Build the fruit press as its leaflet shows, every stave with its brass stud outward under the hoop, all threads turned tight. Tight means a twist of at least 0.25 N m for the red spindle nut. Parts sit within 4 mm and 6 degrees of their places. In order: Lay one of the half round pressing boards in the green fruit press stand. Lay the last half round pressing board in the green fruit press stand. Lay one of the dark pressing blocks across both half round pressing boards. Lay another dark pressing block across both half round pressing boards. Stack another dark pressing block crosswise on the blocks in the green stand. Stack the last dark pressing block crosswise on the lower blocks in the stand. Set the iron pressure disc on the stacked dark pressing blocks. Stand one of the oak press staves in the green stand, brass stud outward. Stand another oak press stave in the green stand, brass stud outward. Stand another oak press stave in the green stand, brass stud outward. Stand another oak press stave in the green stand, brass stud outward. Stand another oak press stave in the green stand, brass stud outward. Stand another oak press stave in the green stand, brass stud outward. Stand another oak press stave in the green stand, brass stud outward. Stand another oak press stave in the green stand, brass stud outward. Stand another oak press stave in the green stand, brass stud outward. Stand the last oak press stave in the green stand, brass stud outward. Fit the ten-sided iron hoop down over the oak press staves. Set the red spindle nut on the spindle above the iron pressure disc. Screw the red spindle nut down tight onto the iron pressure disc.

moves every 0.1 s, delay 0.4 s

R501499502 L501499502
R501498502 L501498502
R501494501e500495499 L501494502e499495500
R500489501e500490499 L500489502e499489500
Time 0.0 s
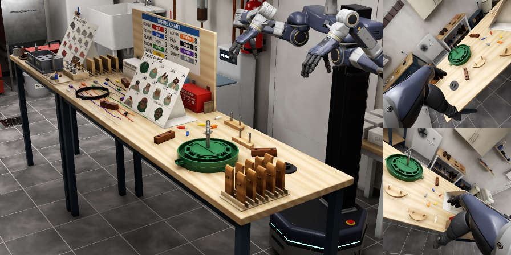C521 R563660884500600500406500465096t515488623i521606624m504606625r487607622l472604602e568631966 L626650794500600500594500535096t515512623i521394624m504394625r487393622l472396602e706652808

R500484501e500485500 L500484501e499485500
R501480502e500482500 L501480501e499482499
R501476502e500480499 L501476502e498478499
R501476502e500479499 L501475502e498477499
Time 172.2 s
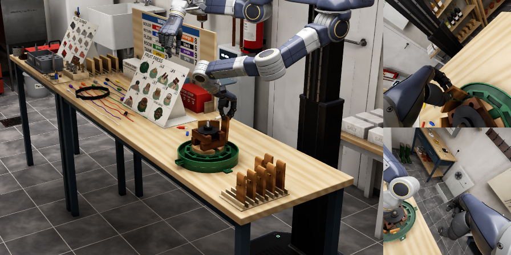C521 R485630794500600500455500411028t515517625i515577625m506544574r490540566l479539560e510599892 L536694785495599510415501448007t515464624i523442625m505443626r490457556l478458551e571623724

hold
L501501500
L501503500500501500500
L502504500500502500500
L502504500
L501504500
L500503499
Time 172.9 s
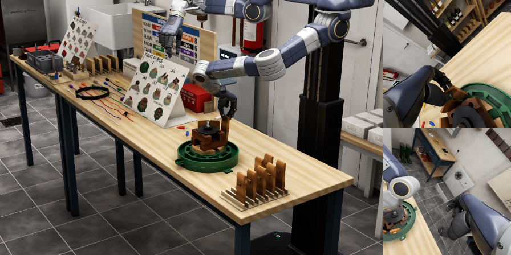C521 R485630794500600500455500411028t515517625i515577625m506544574r490540566l479539560e510599892 L536694785495599510415501448007t515464624i523442625m505443626r490457556l478458551e571623724

L500502498
L501502499
L501502499
L502501498
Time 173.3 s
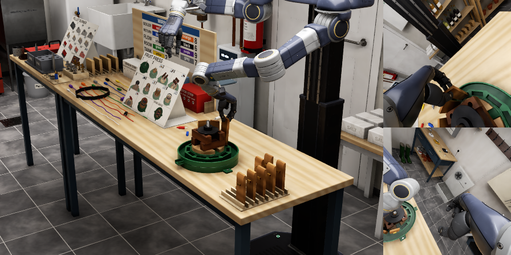C521 R485630794500600500455500411028t515517625i515577625m506544574r490540566l479539560e510599892 L536696785495599510414501449007t515464624i523442625m505443626r490457556l478458551e570624725

L503500497t500481493m500510495
L503500498
L503501499
L502502501499500500500
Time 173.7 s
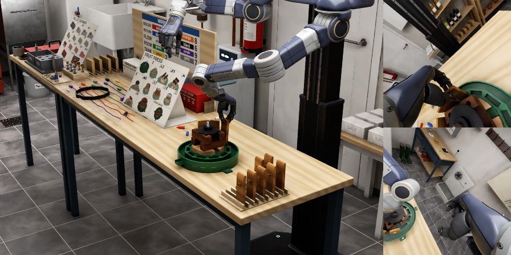C521 R485630794500600500455500411028t515517625i515577625m506544574r490540566l479539560e510599891 L536697785495599510414501449007t515464624i523442625m505443626r490457556l478458551e570625725

L501503502499500499500
L500503503498500499500
L499503504497500499500
L499503504497500499500
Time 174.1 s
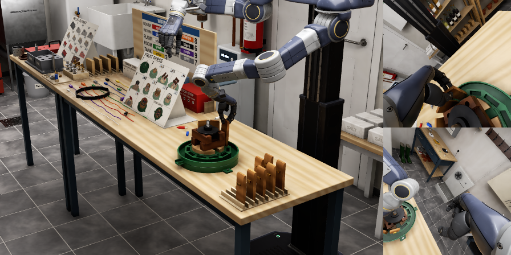C521 R485630794500600500455500411028t515517625i515577625m506544574r490540566l479539560e510599891 L536698784495599510414501449007t515464624i523442625m506443626r490457556l478458551e571625725

L500504503498500498500
L500504503498500498500
L500504503498500499500
L500504502497500499500
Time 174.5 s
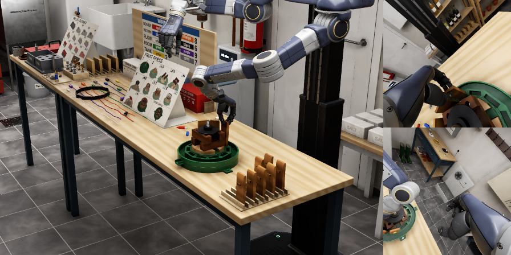C521 R485630794500600500455500411028t515517625i515577625m506544574r490540566l479539560e510599892 L536699785497600507414501449007t515464624i523442625m506443626r490457556l478458551e569626728

L500504502t500485494i499507497m500508496
L500502501499500500500t500494498i500503499m500503499
L501500500t500501500i500499500m500499500
L502499499500500500500t500502500i500498500m500498500
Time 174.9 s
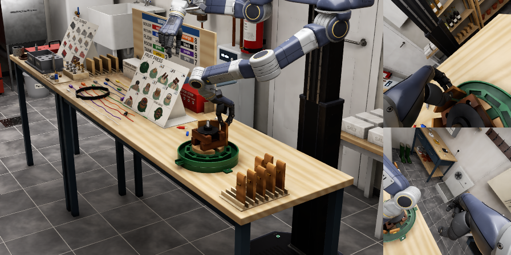C521 R485630794500600500455500411028t515517625i515577625m506544574r490540566l479539560e510599891 L535701787500600503414502449007t515464624i523442625m506443626r490457556l478458551e567626732

Lt500503500i500496500m500497500
L501500500t500503500m500497500
Lt500502500m500497500r500501501l500500501
Lr500502504l500500503
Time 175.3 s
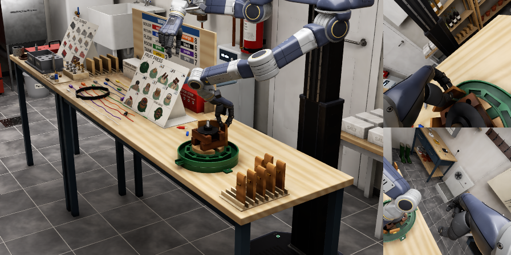C521 R485630794500600500455500411028t515517625i515577625m506544574r490540566l479539560e510599891 L534703787501600501414501449009t515466624i524442625m506442626r490457556l478458551e566627734

Lr500501503l500501503
Lr500501506l501502505
hold
Ll500500503
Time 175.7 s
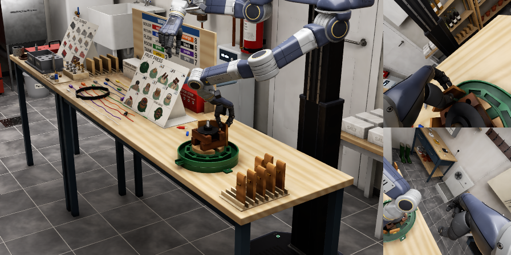C521 R485630794500600500455500411028t515517625i515577625m506544574r490540566l479539560e510599891 L534703787501600501414501449016t515469624i524438625m506438626r490457556l478458551e566627734

Lr500500502l500500502
L502498500r500500502
L502492500
L502485498r500501501l500500501e498490494
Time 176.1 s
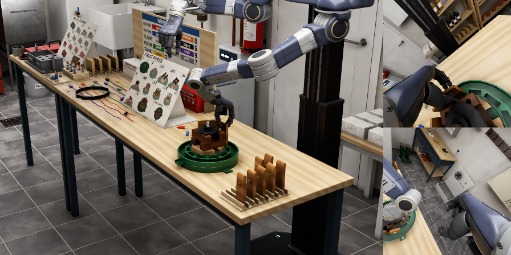C521 R485630794500600500455500411028t515517625i515577625m506544574r490540566l479539560e510599891 L534703787501600501414501449017t515469624i524438625m506437626r490459562l479460557e566627734

L507481488r500501501
L515481476i500499500
L521486465
L525494457500499500500e524495463
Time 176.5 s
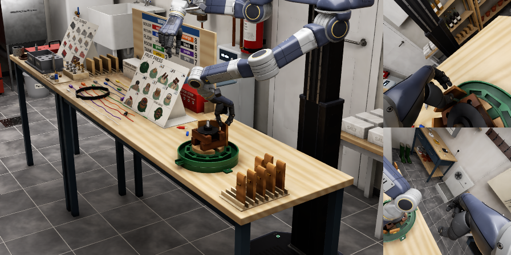C521 R485630794500600500455500411028t515517625i515577625m506544574r490540566l479539560e510599891 L535701787501600501414501449017t515469624i524438625m506437626r490459565l478460559e566626734

L526498455e527494464
L526498456t500501500m500499499e529497468
L526499456e530497471
L526499456i500499500m500499500e532495473
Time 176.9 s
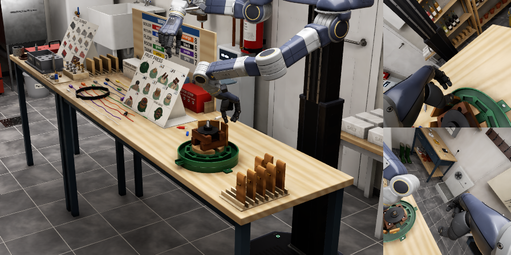C521 R484630794500600500455500411028t515517625i515577625m506544574r490540566l479539560e510599891 L541694775500600501414501449017t515469624i524437625m506437626r490460566l478460559e571623722

L526499456499499500500e532495476
L526499456e533494478
L526499455e533493481
L525498455t501501500m500499500e532492484
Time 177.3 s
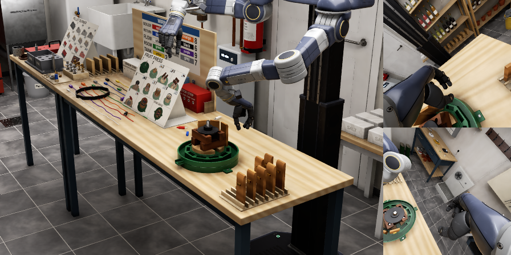C521 R485630794500600500455500411028t515517625i515577625m506544574r490540566l479539560e510599892 L552693755500600501414501449018t515470624i524437625m506437625r490460566l478460559e585620706

L525498456e532491486
L526499456500499500500e529493489
L525500457e529492491
L525501457i500499500e526492493
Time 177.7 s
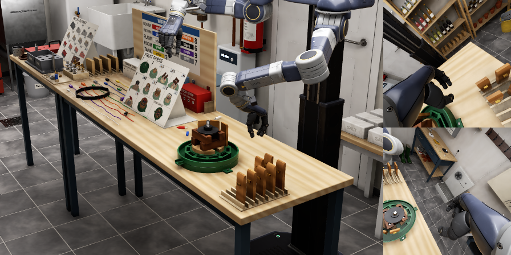C521 R485629794500600500455500411028t515517625i515577625m506544574r490540566l479539560e510599892 L563693735500600501415500448019t515470624i524436625m506436625r490460566l478460559e601617696

L523506461e520497496
L519512468499499500500e514501498
L512515481
L505514492
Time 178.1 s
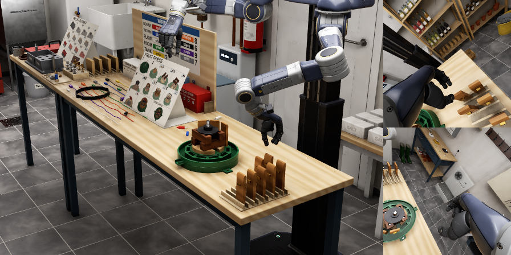C521 R485630794500600500455500411028t515517625i515577625m506544574r490540566l479539560e510599892 L573693716500600501415500447020t515471624i524436625m506435625r490460566l478460559e615614690

L502509498
hold
hold
hold
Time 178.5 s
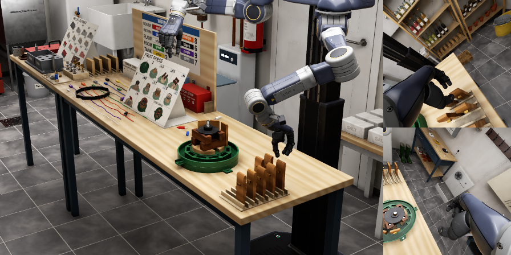C521 R485630794500600500455500411028t515517625i515577625m506544574r490540566l479539560e510599891 L580698704499600501416500446021t515471624i524435625m506435625r490460566l478460559e623614689

hold
hold
hold
L500499501
hold
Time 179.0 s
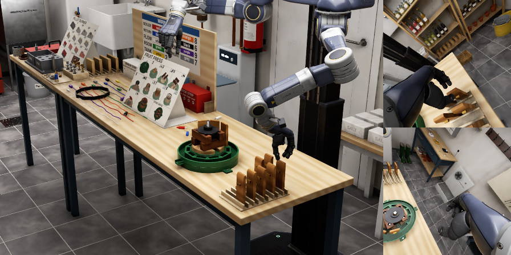C521 R485630794500600500455500411028t515517625i515577625m506544574r490540566l479539560e510599891 L580700703500600500416500446021t515471624i524435625m506435625r490460566l478460559e623615689

hold
L501500501
hold
L501503501
L501511501
L501516501
L501516501
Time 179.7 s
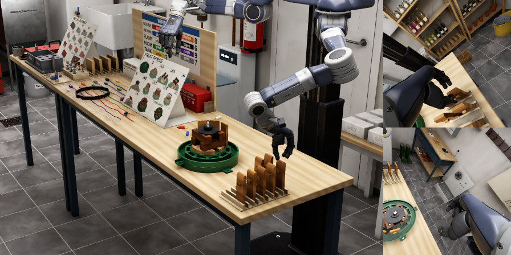C521 R485630794500600500455500411028t515517625i515577625m506544574r490540566l479539560e510599891 L580700703500600500416500446021t515471624i524435625m506435625r490460566l478460559e623615689

L501512501
hold
L501501500
Lt500497500i500502500m500504500
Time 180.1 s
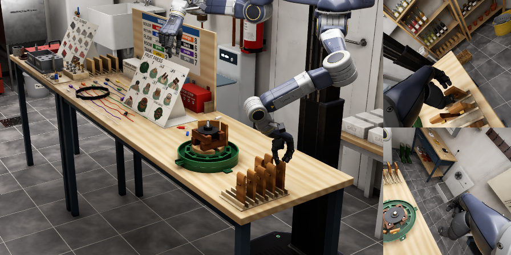C521 R485630794500600500455500411028t515517625i515577625m506544574r490540566l479539560e510599891 L580705704500600500416500446021t515471624i524435625m506435625r490460566l478460559e622618690

Lt500495500i500504500m500505500
L501499501i500504500m500505500
Lt500496500i500504500m500505500
Lt500496500i500504500m500505500
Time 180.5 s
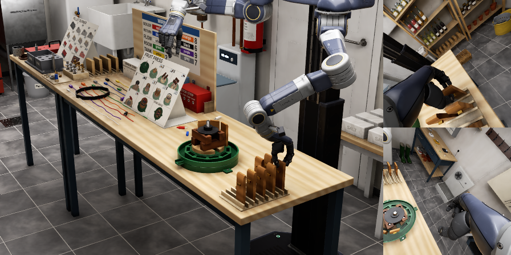C521 R485630794500600500455500411028t515517625i515577625m506544574r490540566l479539560e510599891 L580708703500600500416500446021t515471624i524435625m506435625r490460566l478460559e621620691

Lt499501500i500504500m500501500
Li500505500
Lt500494498i499501499m500504498
Lt501485496i499503499m499507497r500499498l501500498
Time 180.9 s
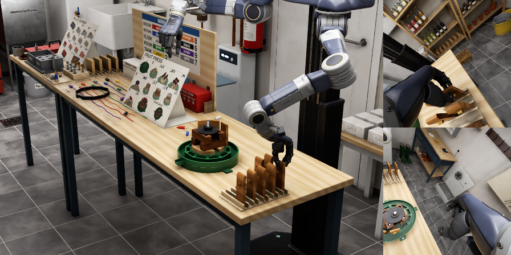C521 R485630794500600500455500411028t515517625i515577625m506544574r490540566l479539560e510599891 L580707704500600500416500446010t516466625i524440625m506441626r490460566l478460559e621620691

Lt502478493i498506497m499510496r500500497
Lt502479492i498509496m499510495r500500497l501500497
Lm500511495r500500497
Lr500500497l500500498
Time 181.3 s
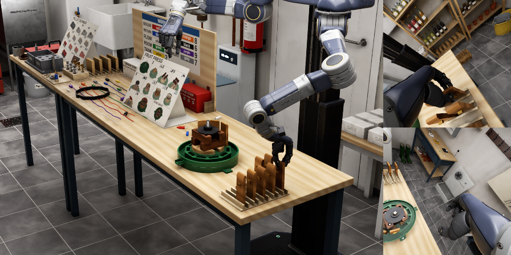C521 R485630794500600500455500411028t515517625i515577625m506544574r490540566l479539560e510599891 L580707704500600500416500446009t515466624i524442625m506443625r490460566l478460559e621620691

Lt502481493i499509497r500500497l500500498
Lr500500497l500499498
hold
Lr500499498l500499498
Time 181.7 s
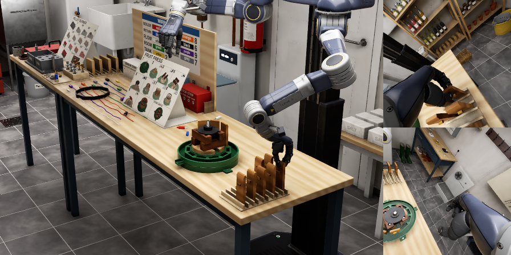C521 R485630794500600500455500411028t515517625i515577625m506544574r490540566l479539560e510599891 L580707704500600500416500446007t515464624i523442625m507443625r490460562l479460556e621620691

L501499501
L501492501
L501482500r499499498l500499498e500488497
L501468500e503481495
L501457501e506476494
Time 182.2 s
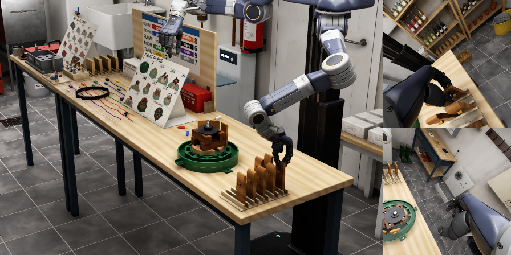C521 R485630794500600500455500411028t515517625i515577625m506544574r490540566l479539560e510599891 L580707704500600500416500446007t516464624i524442625m507443625r490459558l479459553e621620691

L501450501r500498499e507475495
L500447501500499499500e508473496
L496450508500493499500e503478498
L492456515500485500500e501476498
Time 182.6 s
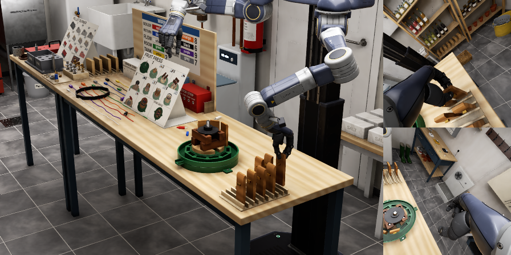C521 R485630794500600500455500411028t515517625i515577625m506544574r490540566l479539560e510599891 L580697704499600500416500446007t516464624i524442625m507443626r490458556l478458551e623615689

L487470522500478500500e498477499
Re499500499 L484484528500472499500e498490500
L482494531499470499500e499501500
L483501531499469499500e502512500
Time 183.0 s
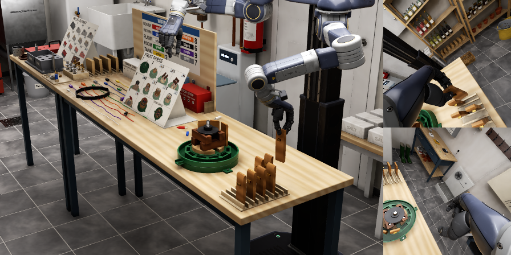C521 R485629794500600500455500411028t515517625i515577625m506544574r490540566l479539560e510599891 L579675706500600500420500440007t516464624i524442625m507443626r490457555l478458551e626603687

L483504530500469499500
L483507530500469500500
L483509530500469500500m498512494
L483511530500469500500e502508501
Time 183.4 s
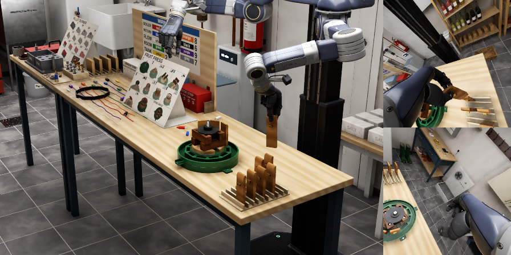C521 R485630794500600500455500411028t515517625i515577625m506544574r490540566l479539560e510599892 L571668718502600498451499413007t516464624i524442625m507443626r490457555l478458551e626598687

L482512531500470499500e501505500
L482512531500470500500e500505500
L482513530500469500500e497502500
L483513529500469500500e492497500
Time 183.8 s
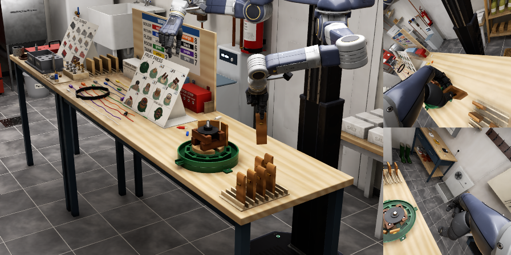C521 R485630794500600500455500411028t515517625i515577625m506544574r490540566l479539560e510599892 L564672731504600499497499400007t516464624i524442625m506443625r490457555l478458551e629603687

L483513529500470500500e484491500
L483513528500471500500e472481501
L485511525500474500500e468477503
L489508522500479501500e472489505
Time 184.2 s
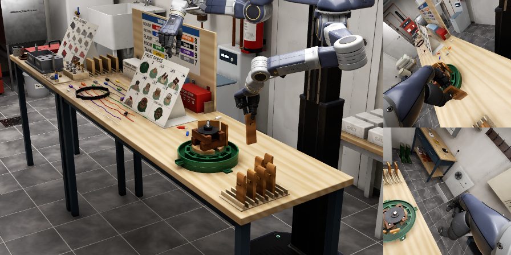C521 R485630794500600500455500411028t515517625i515577625m506544574r490540566l479539560e510599891 L555677744506600501542499409007t516464624i524442625m506443625r490457555l478458551e628604687

L491507520501482501500e483510503
L490508521501480500500e491536503
L488509523501477500500
L486510524501475501500
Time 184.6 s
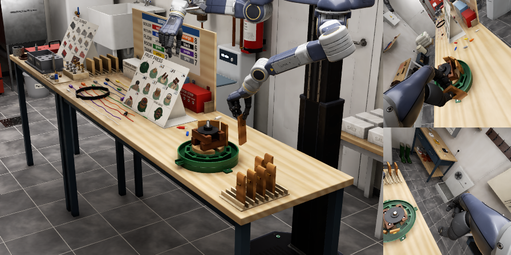C521 R485630794500600500455500411028t515517625i515577625m506544574r490540566l479539560e510599891 L548682756507600504575498434007t516464624i524442625m506443625r490457555l478458551e617597688

L486513524500474500500
L487514522500475500500
L492516515500484500500
L498515507500493500500
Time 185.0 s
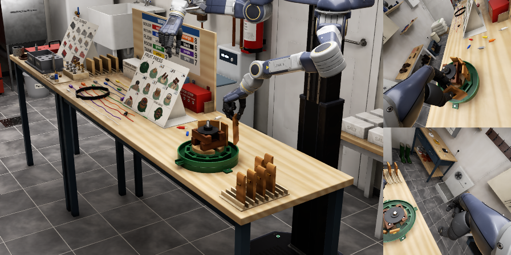C521 R485630794500600500455500411028t515517625i515577625m506544574r490540566l479539560e510599891 L543686765505600508592499460007t516464624i524442625m506443625r490457555l478458551e612610690

L501509501
hold
hold
hold
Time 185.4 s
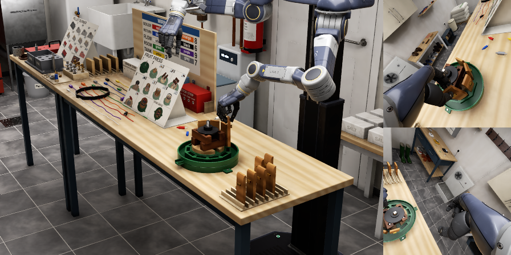C521 R484630794500600500455500411028t515517625i515577625m506544574r490540566l479539560e510599891 L538692773503599510599498489007t516464624i524442625m506443625r490457555l478458551e608633700

L501500501500501501500
L502502501500502502500
L503503500501503502500
L503503500t500481493e502497498
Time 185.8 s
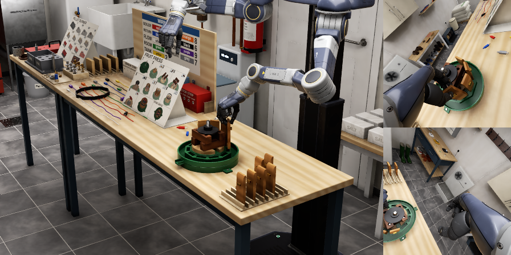C521 R485630794500600500455500411028t515517625i515577625m506544574r490540566l479539560e510599891 L538694773502599510599499490007t516464624i524442625m506443625r490457555l478458551e608635701

L502504499
L500503500
L499502500
L499501500
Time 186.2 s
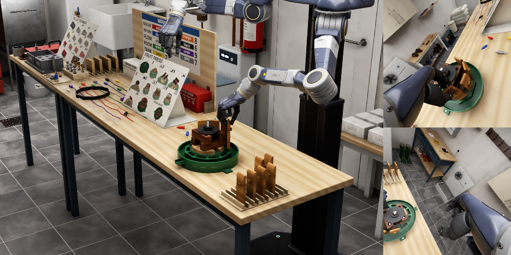C521 R485630794500600500455500411028t515517625i515577625m506544574r490540566l479539560e510599891 L538695774501599510599501487007t516464624i524442625m506443625r490457555l478458551e609635700

L500501500
L501501498
L502501497
hold
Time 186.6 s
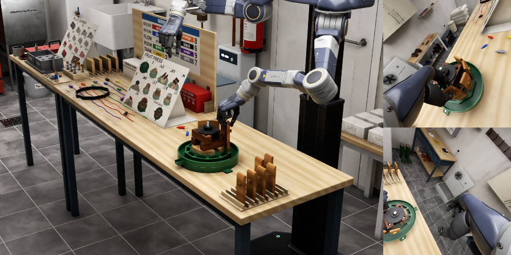C521 R485630794500600500455500411028t515517625i515577625m506544574r490540566l479539560e510599891 L538696773501599511599501487007t515464624i524442625m506443625r490457555l478458551e609635700

L502501499
L501503501499500501500
L501504503498500501500
L502503504497500500500
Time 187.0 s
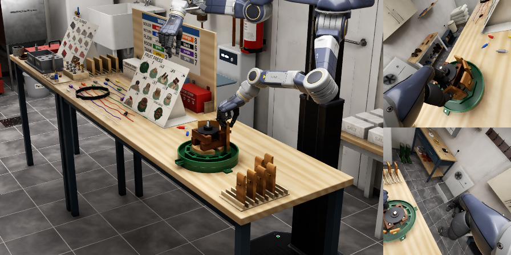C521 R485630794500600500455500411028t515517625i515577625m506544574r490540566l479539560e510599892 L538697773501599511599501487007t515464624i524442625m506443625r490457555l478458551e610635700

L502503505497500500500
L502503504497500500500
L502504504497500500500
L502504504497500501500
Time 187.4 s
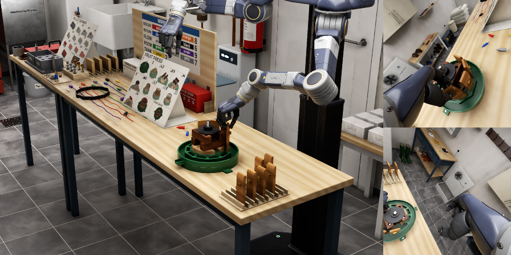C521 R485630794500600500455500411028t515517625i515577625m506544574r490540566l479539560e510599891 L538699773500600509599501487007t515464624i524442625m506443625r490457555l478458551e610637701

L502504504497500501500
L502504503497500500500
L501504503497500500500t500485495i499507498m500509496
L501503502t500494498i499503499m500504498
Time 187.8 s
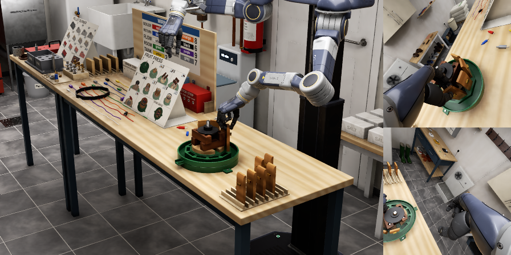C521 R485630794500600500455500411028t515517625i515577625m506544574r490540566l479539560e510599891 L538700775500600504599501486007t515464624i524442625m506443625r490457555l478458551e607639703

Lt500501500i500499500m500499500
Lt500502500i500498500m499498500
Lt500502500i500497500m500497500
Lt500502500i500497500m500497500
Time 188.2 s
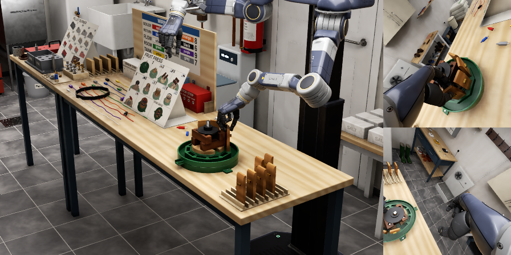C521 R485630794500600500455500411028t515517625i515577625m506544574r490540566l479539560e510599891 L538702776500600500599500487007t515465624i524442625m506443625r490457555l478458551e605641705

Li500498500
Lm500497500r500501502l500501501
Lt500501500m500497500
Lm500497500l500500501
hold
Lm500498501
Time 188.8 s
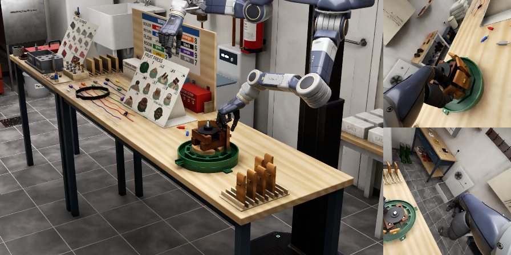C521 R485630794500600500455500411028t515517625i515577625m506544574r490540566l479539560e510599891 L538702776500600500599500487015t515468624i524438625m506439625r490457555l478458551e605641706

Lm500498501l501500501
L501499500
L501492500
L502483499500501500500e495489494
L504474496500507500500m500501500r500501502l500501502
L506469492500514500500r500502504l500500503
L508477488500521500500r500503504l500502504
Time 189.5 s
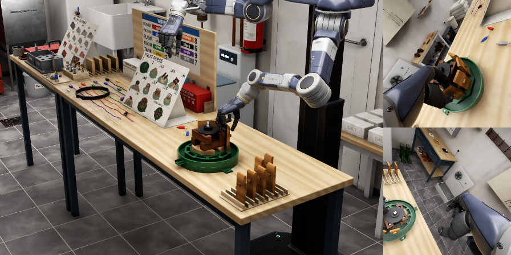C521 R485630794500600500455500411028t515517625i515577625m506544574r490540566l479539560e510599891 L538702776500600500599500487017t515469624i524438625m506436625r490458557l478459552e605641705

L510491485500528500500r500502503l500501503e504445476
L512499484501530499500r500500502
L511501484501529499500r500500502l501500502
L507501487501522500500r500500502
